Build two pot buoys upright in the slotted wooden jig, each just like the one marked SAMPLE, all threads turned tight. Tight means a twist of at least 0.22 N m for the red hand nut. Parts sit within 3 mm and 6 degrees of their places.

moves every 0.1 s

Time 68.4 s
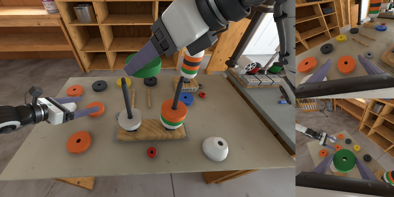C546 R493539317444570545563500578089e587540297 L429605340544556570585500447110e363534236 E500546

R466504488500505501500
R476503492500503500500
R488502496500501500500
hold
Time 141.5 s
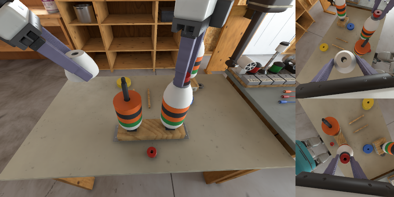C546 R523549313500600500548500588047e590494281 L454547323539588527556500417089e381537274 E500546

R500500500500446500500e501510508 L543475485500510499500e521476521
R500501500500446500500 L546485483500512500500e520480518
R500501501500446500500 L545495483500512500500e520484516
R500500500500446500500 L542501483500512499500
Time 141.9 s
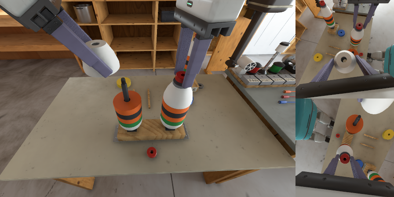C546 R523549313500600500469500595047e591499285 L474540316543588520542500409089e390528283 E500546

R500500499500447500500e499504503 L535504486500510499500
R500500500500447500478e499500500 L525504490500508499500
R500499500500446500500e499498499 L513502495
R499500500500450500500e499498500 L504500498
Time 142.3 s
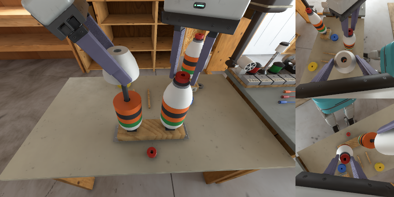C546 R523549313500600500410500543047e591501285 L485541312545588515531500405089e396528287 E500546

R499500500500469500500
R500500500500489499500
hold
R500500500500500500500
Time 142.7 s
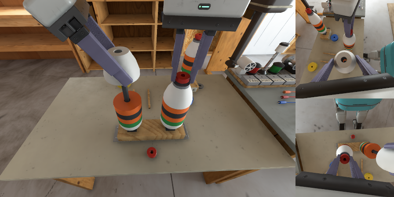C546 R523549313500600500401500517037e591501286 L485542312546588515531500405089e396528287 E500546

hold
hold
R500500500
hold
hold
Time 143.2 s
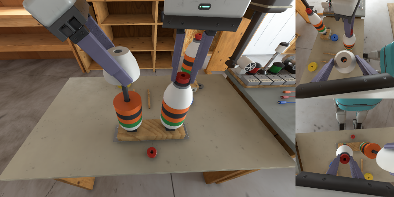C546 R523549313500600500401500517037e591501286 L485541312546588515531500405089e396528287 E500546

R500500500500521500500
R500500500500542500500
R500500500500549500500e499488492
R500500500500549500500
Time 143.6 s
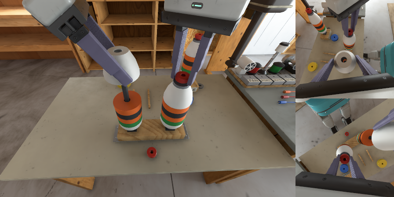C546 R523549313500600500427500568037e591497284 L485541312546588515531500405089e396528287 E500546

R501500500500550500500 L500500500
R501500500500550500500e499487492
R500500499500549500500
R500500499500549500500 L500501500
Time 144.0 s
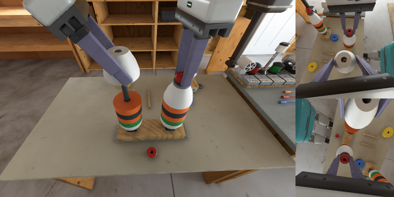C546 R523549313500600500493500600037e590493280 L485541312546588515531500405089e396528287 E500546

R500500500500550500500 L500507500
R500500500499550500500e496487491 L500512500
R500500500500549500500 L500516500
R500500499500549500500 L500518500
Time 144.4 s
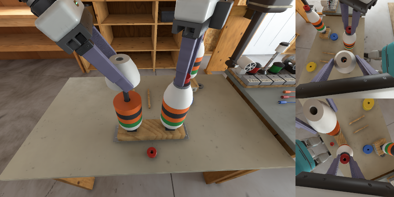C546 R523549313500600500563500578037e589487277 L485547312546588515531500405089e395531287 E500546

R500500500500550500500e494487490 L500521500
R500500500500550500500 L499524500
R500500500500550500500 L499529500
R500500500500549500500e492486489 L500532500
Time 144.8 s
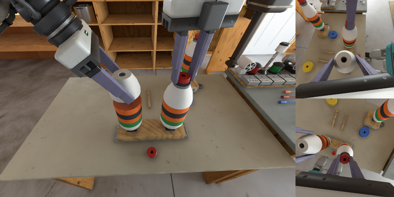C546 R523549313500600500599500514037e587482272 L485559312546588515531500405089e392537285 E500546

R500500500500549500500 L501527500
R500500500500550500500 L500518500500500500521
R500500500500550500500 L500509500
R500500500500548500500e495494494 L500503500
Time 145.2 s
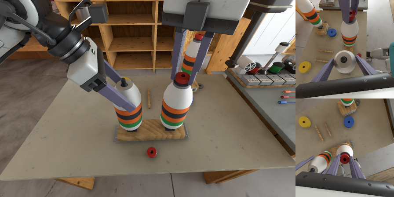C546 R523549313500600500582500443037e583477267 L485566312546588515531500405095e391541283 E500546

R500500500500541500500
R500500500500533500500e501501501
R500500499500529500500
R500500500500529500500e501500500
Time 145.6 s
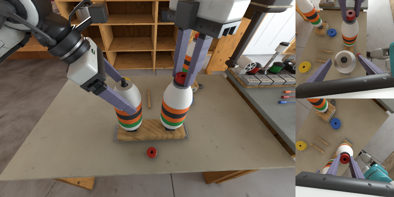C546 R523549313500600500550500413037e583476267 L485566312546588515531500405110e390542283 E500546

R500500500500530500500e500501501
R500500500500528500500
R501500500500518500500
hold
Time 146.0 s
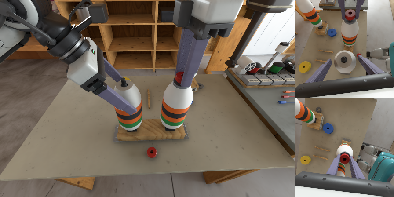C546 R523549313500600500516500401037e582475266 L485565312546588515531500405110e391541283 E500546

hold
R500500500500502500522 L495490498
L488479496500500500518
L477475498501498499500
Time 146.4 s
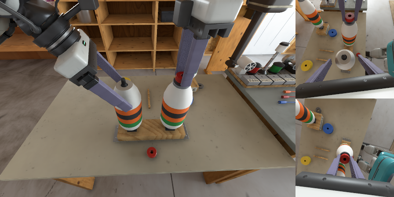C546 R523549313500600500516500401040e582475266 L481560311546588515531500405110e389539282 E500546

L467478502501495497500
L459493510502491495500
L456510516502488494500
L455518519503487494500
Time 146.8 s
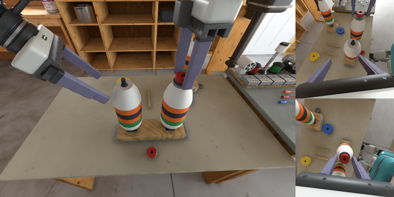C546 R523549313500600500515500401059e582475266 L464559316550583525545500411110e377541269 E500546

L454519520504487494500
L454519520504487493500
L454519520504486494500
L455519520505486495500
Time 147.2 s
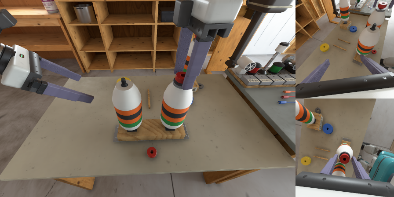C546 R523549313500600500514500401059e582475266 L443567325551576540562500422128e366542245 E500546

L458517519505488495500
L465514515504490496500
L474511511503492497500
L485506506
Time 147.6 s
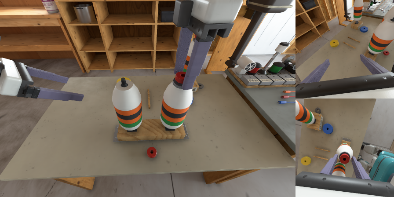C546 R523549313500600500514500401059e582475266 L430573330549571551572500431128e362537231 E500546

hold
L500500500500499500500
L501500500
hold
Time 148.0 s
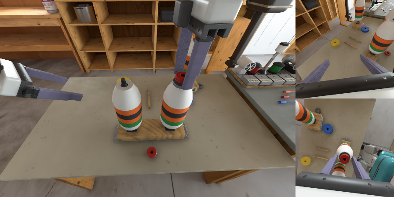C546 R523549313500600500514500401059e582475266 L429573331548571552573500432128e362537230 E500546

hold
hold
R500488499
R502476500500500500540
R513471504500500500540
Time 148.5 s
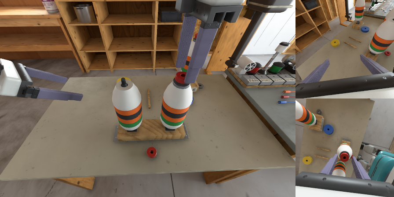C546 R524543313500600500515500401059e582474265 L429573331548571552573500432128e362537230 E500546

R526473509500500500540e517507501
R540483514500500500540e526513503
R549495517500500500540e527513500
R551500518500500500536
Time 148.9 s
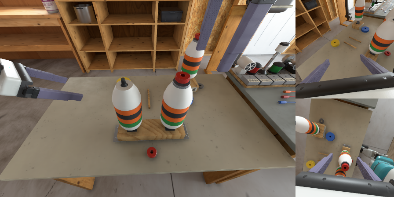C546 R542536319499600500515500401107e592478265 L429573331548571552573500432128e362537230 E500546

R551500518
R551500518500500499500
R551501518
R549501517
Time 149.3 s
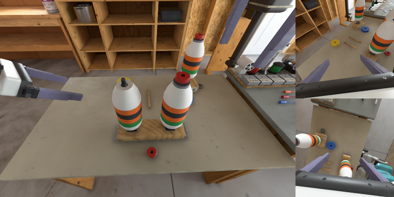C546 R565537327499600500515500401128e601484264 L429573331548571552573500432128e362537230 E500546

R546500516
R539499513500500499500
R529500510
R515500505e500500500
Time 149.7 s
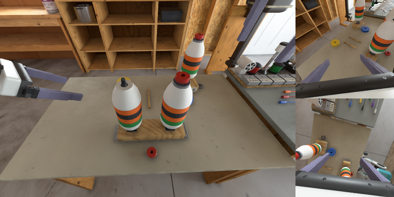C546 R580537332500600500515500401128e605488265 L429573331548571552573500432128e362537230 E500546

Re499497499
hold
hold
B500500501
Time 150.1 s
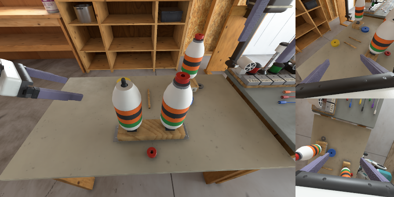C546 R580537333500600500515500401128e605488264 L429573331548571552573500432128e362537230 E500546

B501500510
B505500527
R499500501 L499500500 B508500544
R498500502 L498501500 B510501555
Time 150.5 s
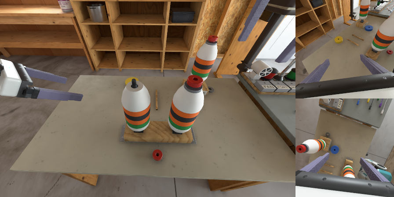C546 R580537333500600500515500401128e606488261 L429573330548571552573500432128e363537232 E500546

B511501558
B510500553
B507500541
B504500523
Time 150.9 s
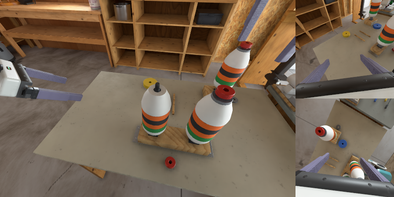C546 R580537333500600500515500401128e605488263 L429573330548571552573500432128e363536230 E500546

R501500499 L501500500
R502500499 L502500501
hold
R500500500
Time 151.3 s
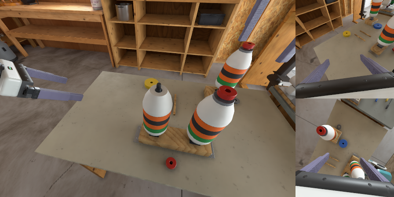C546 R580537333500600500515500401128e605488264 L429573331548571552573500432128e362537230 E500546

hold
hold
hold
R503500501500496499460 L491505497501503499460
R507501503501492497460 L483510494502507498460
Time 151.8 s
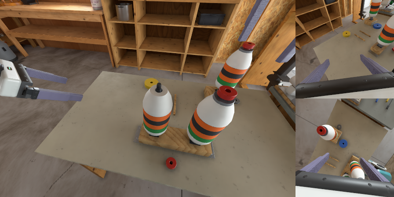C546 R581537333501600500517500401128e605488264 L428574330550570551572500430128e362536228 E500546

R511502505501488496460 L484515488503511497460
R513502506501484495500 L493519483504514495500
R515503507502483494500 L509522477504515495500
R515503507503483494460 L524522473504516495460
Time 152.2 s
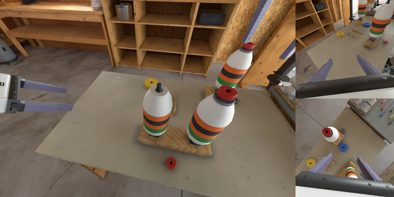C546 R586538335508600503538500408092e606489265 L426582323563564544557500418090e362531222 E500546

R515502508503482494474 L536521471503515495467
R514502508503482494500 L542519472503514495500
R514502508504482495500 L545517473502513495500
R515502508504482496500 L546515474502511495500
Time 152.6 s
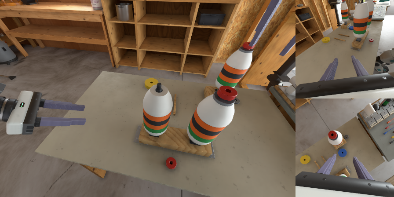C546 R592539339514598511562500421066e609491263 L443590311576557532539500408057e362533223 E500546

R514502509504482496500 L547514474501510496500
R514502509505483495500 L547513476501510497500
R513502508505483496500 L547513477501509497500
R513502508505482497500 L547511478501508496500
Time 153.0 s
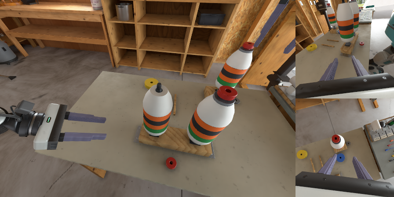C546 R598539342516596522581500441066e614494260 L464596300583552521525500403057e363540230 E500546

R513502509505482497500 L548510478500507496500
R513502509506482497500e515515492 L548510479500507497500
R513502509506482497500 L548509480500507498500e511526531
R512503508506483498500 L549508481500506498500e514526533
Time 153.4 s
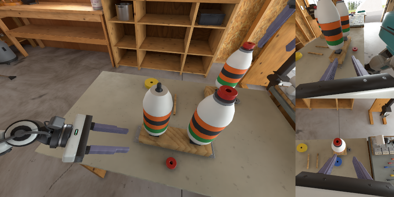C546 R604540346512593534594500465066e620499256 L485601291587548512514500401057e366552241 E500546

R511502508506483499500 L549507481501506498500
R512502508506482499500 L548508481501505498500
R512503508506482499500 L546507483500505498500
R511505508507482499500 L543506485500504498500
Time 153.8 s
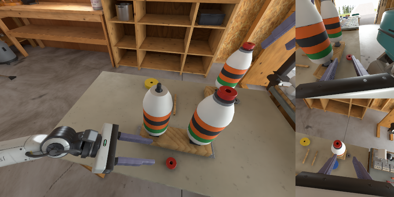C546 R609542350503590544600500492066e626506252 L506604283590544505506500400057e375565256 E500546

R511508508507482500500 L536505488500503499500
R511512508506482500500 L527503491500502499500
R511516508506482501500 L514502496
R510520507506482501500 L504501499
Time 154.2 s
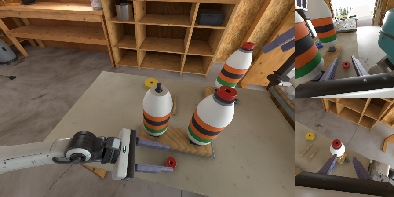C546 R614547354490585552598500519066e631514248 L518605279590543502502500400057e384575262 E500546

R510525506506483502500
R510530507506483502500
R510537507506482502500
R510542506506482503500
